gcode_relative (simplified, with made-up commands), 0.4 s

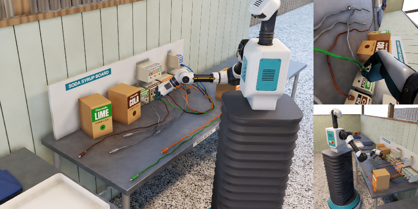R 487 -454 107, 53 -41 -75, 61 79 0, 2, tips 14 35 124, 16 60 125, 7 45 62, -10 43 56, -22 42 51. Base. Camera 447 1556 1053, 2 -90 -44, -100 -3 1

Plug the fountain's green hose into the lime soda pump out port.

G91 G1 X20.8 Y-34.2 Z-39.0 A0.2 B0.0 C-0.5 S0.0
M100 (thumb) 1.1 0.8 -0.8
M100 (index) 0.6 -2.9 -1.9
